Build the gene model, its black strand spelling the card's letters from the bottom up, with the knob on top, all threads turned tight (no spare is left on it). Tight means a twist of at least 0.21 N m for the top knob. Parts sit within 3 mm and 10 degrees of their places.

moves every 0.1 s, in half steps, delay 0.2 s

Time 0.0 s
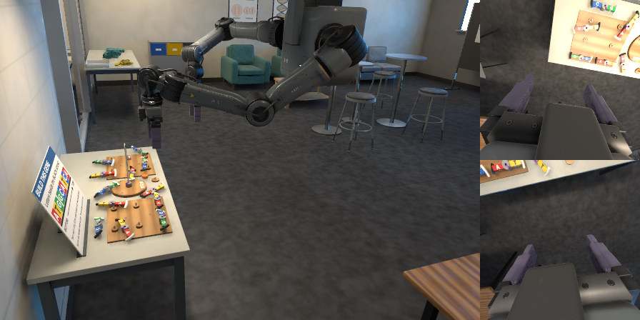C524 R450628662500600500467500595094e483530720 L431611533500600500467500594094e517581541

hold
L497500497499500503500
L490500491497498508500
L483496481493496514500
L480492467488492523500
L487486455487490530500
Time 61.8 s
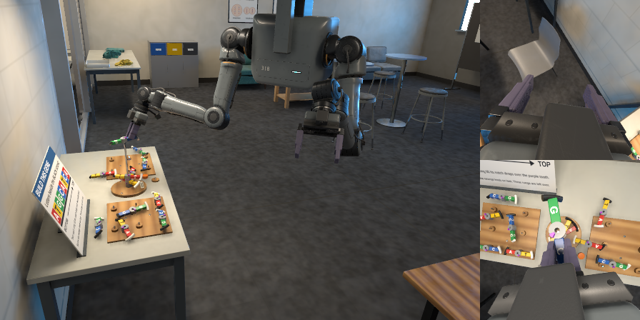C524 R375651644464589473440500580017e478616626 L553593469481565427403500525094e605617563

R500510500
R498510501
R498510501499500503500
R498510501
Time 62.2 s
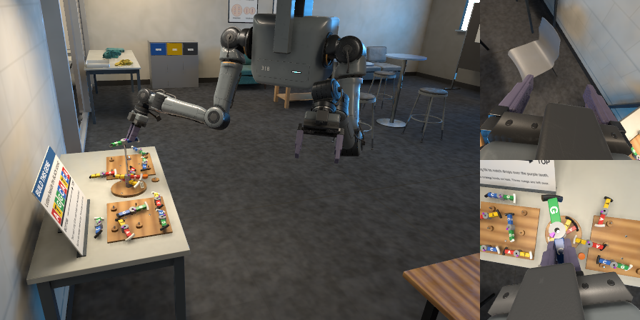C524 R375653644464589473440500580017e478616626 L553593469481565427403500525094e605617563

R497510499497500503500
R498508501497500503500
R497504499
hold
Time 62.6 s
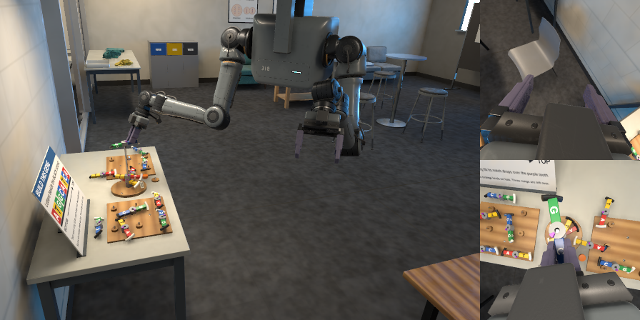C524 R375655644462588471440501580017e478615624 L554593469481565427403500525094e605617563

hold
R498514501498500505500
R498534501495500509500
R499554498
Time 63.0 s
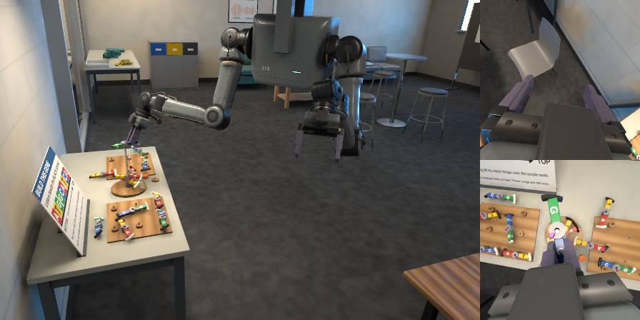C524 R375656644462588471440500580017e478615623 L554593469481565427403500525094e605617563

R500566500
R498572501e492496497
R498572501e488496498
R500572500e492502508
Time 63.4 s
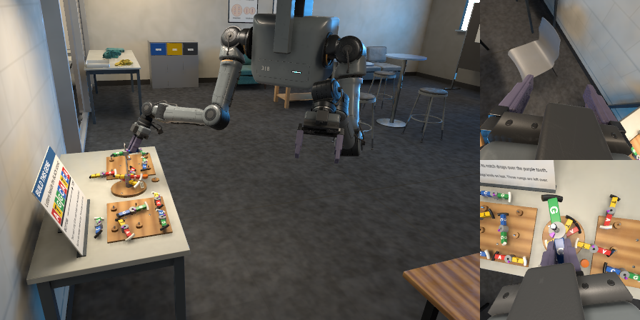C524 R375671644459586468439500580017e476612618 L554593469481565427403500525094e605617563

R500570500
R500562500
R500552500
R498536501
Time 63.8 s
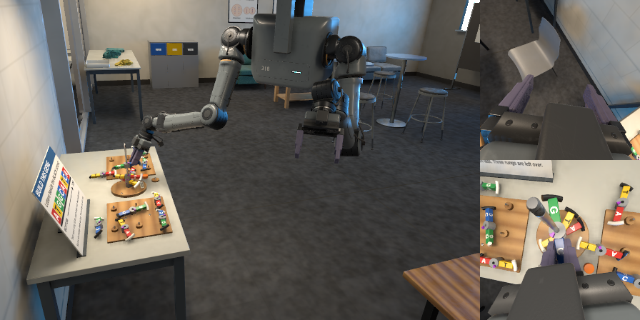C524 R375686644459586469440500580017e474613620 L553593469481565427403500525094e605617563

R498522501
R500514500
R500508500
R500504500
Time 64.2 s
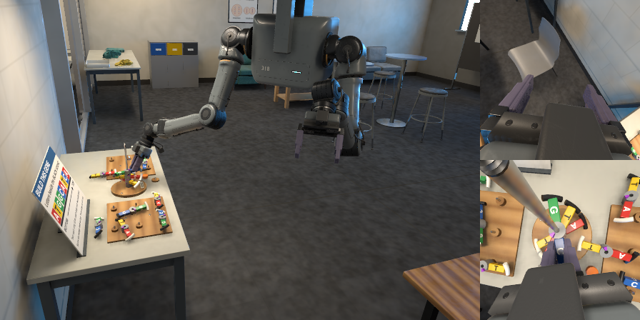C524 R375692644459586469440500580017e473614622 L553593469481565427403500525094e605617563

hold
hold
R500500500500500500510
hold
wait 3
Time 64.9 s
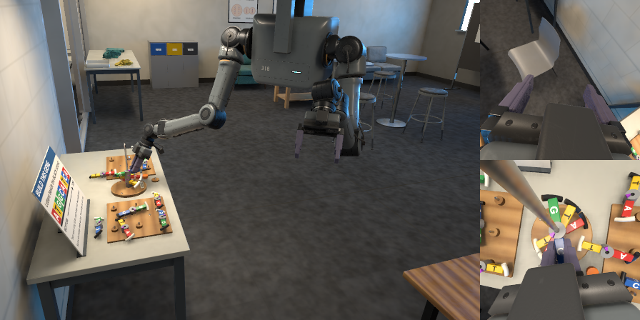C524 R375693644459586469440500580017e473614622 L553593469481565427403500525094e605617563

hold
R500498500
R509484505
R518468507502496499500
R533460497509478496500
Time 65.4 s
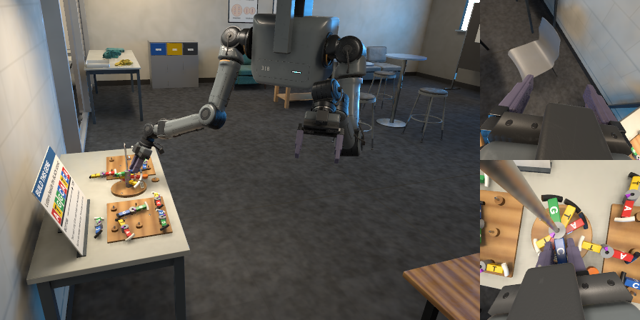C524 R375692644459586469440500580027e474614622 L553593469481565427403500525094e605617563

R546462476517458493505
R550480455518446492500
R548498438518440492500
R548506425516436491500
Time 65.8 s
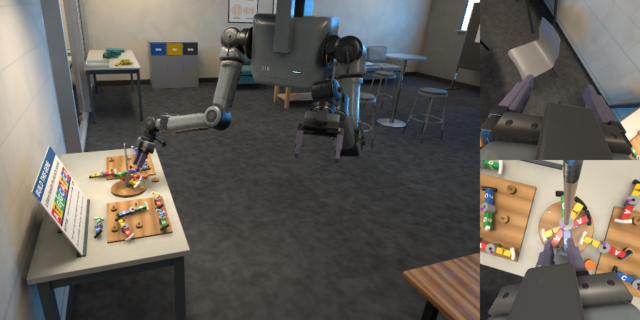C524 R382684643466589469427497569027e481615623 L553593469481565427403500525094e605617563

R552510417511436491500
R556512402507438491500
R562512391505442491500
R565514383501450493500
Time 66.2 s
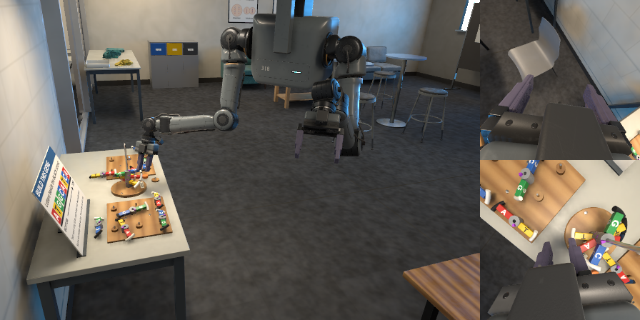C524 R395685624490595469402496522032e489619630 L553593469481565427403500525094e605617563

R565514383499458494500
R565514381498466494500
R563516382496474495500
R556528396497478497500
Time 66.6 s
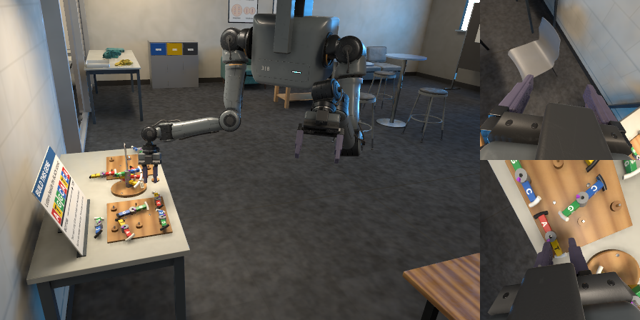C524 R409688599506595470401502485032e493620630 L553593469481565427403500525094e605617563

R544538414497480497500
R526540448499488498500
R511532476500496500500
R504520494
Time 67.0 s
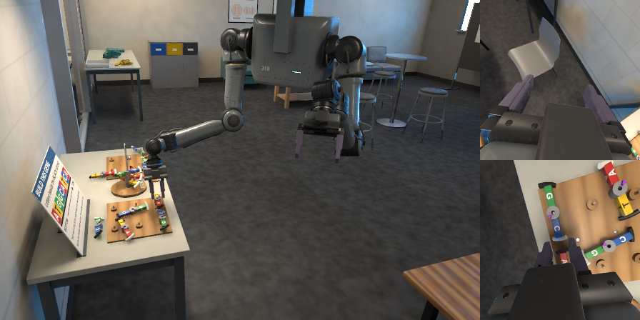C524 R421695577514594470405504469032e492619629 L554593469481565427403500525094e605617563

R500506500497500499500
hold
R498500501500500500500
hold
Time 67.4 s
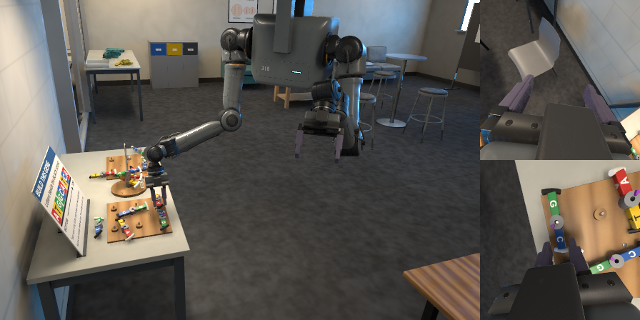C524 R422699576514594470405504468032e491619629 L553593469481565427403500525094e605617563

hold
R504506498497500503500e511500495
R507516495496500506500
R508528492
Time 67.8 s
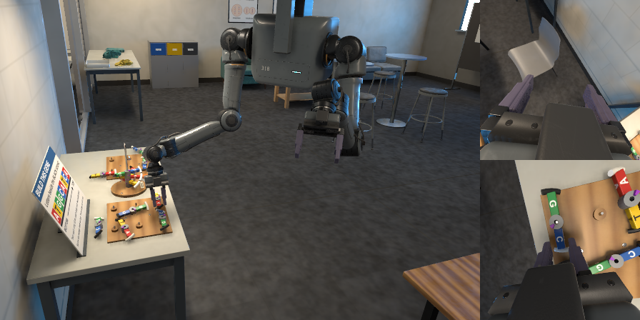C524 R421699576514594470405504468032e492619629 L553593469481565427403500525094e605617563

R504534490
R502532488
R502528490
R503520492
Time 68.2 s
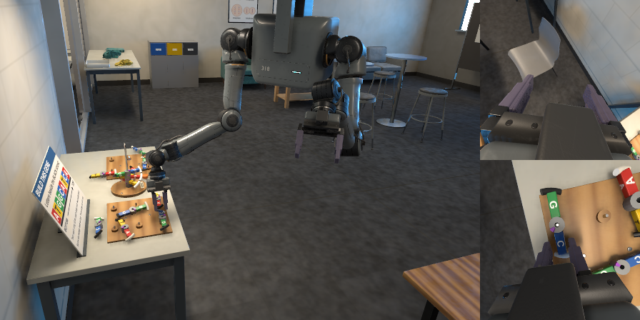C524 R423705574512594468405501468032e490619629 L553593469481565427403500525094e605617563

R502512495
hold
hold
R500500500500500500468
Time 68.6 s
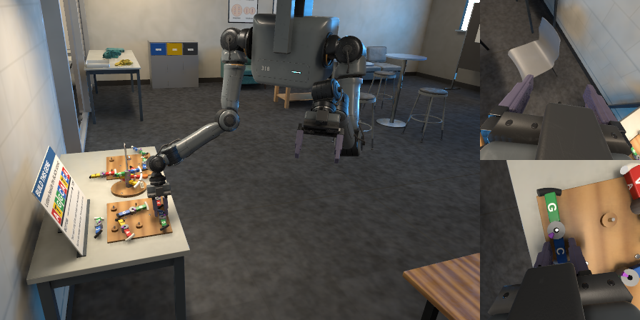C524 R423709572512594468405501468032e489619629 L553593469481565427403500525094e605617563

hold
hold
hold
hold
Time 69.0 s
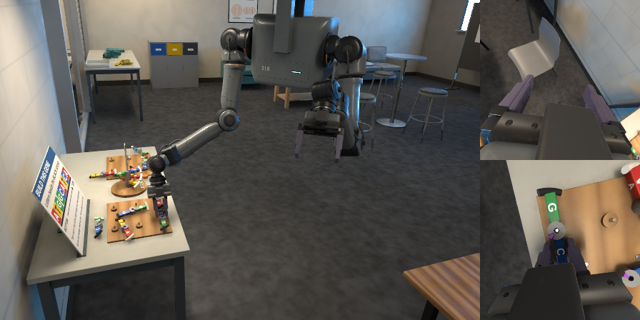C524 R423709572512594468405501468022e489619629 L553593469481565427403500525094e605617563

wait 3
R498482501
R493460503500502500500
R472436510504514498500
R447418523506526499500
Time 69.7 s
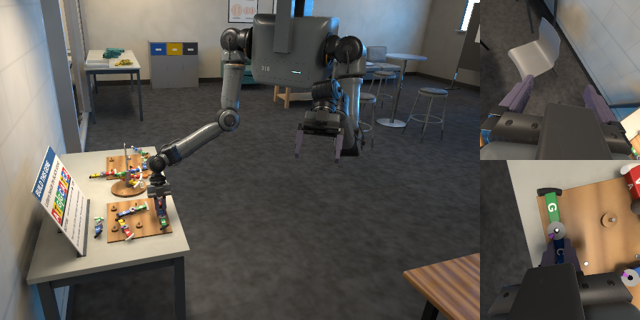C524 R423708572512594468405501468017e489619629 L553593469481565427403500525094e605617563

R426416540508536499500
R415426556507540497500
R410430564507542497500
R412432570508544499500
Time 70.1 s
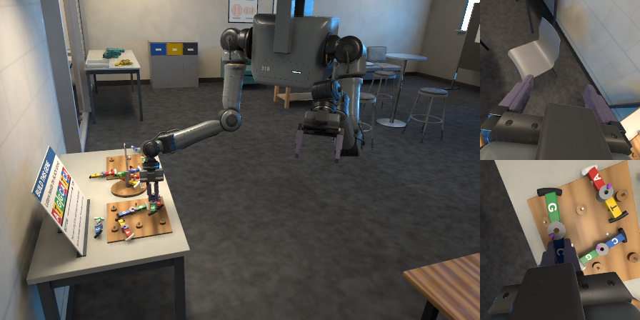C524 R410690579506595471401503489017e488619628 L553593469481565427403500525094e605617563

R420432578506546499500
R428430581504548500500
R435430587504550500500
R442430592504550500500
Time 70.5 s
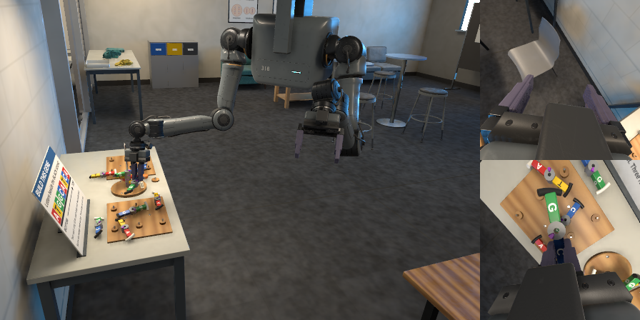C524 R394676593499597474402504520017e482619630 L553593469481565427403500525094e605617563

R453430598503550503500
R463430601502550504500
R470432604499548503500
R476436606499548503500
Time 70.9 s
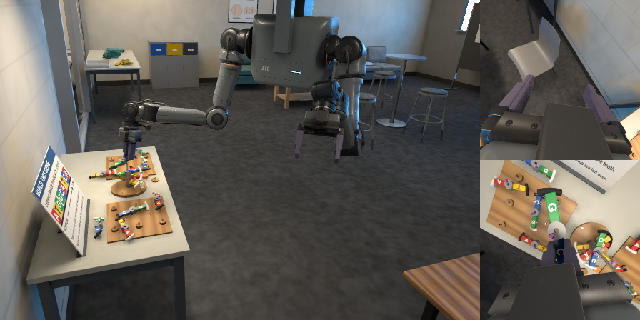C524 R380658616487597480420501559017e475619639 L553593469481565427403500525094e605617563

R489454601499546503500e493504544
R498478588497542503500e505506537
R502508551497526503500
R502526519501510502500
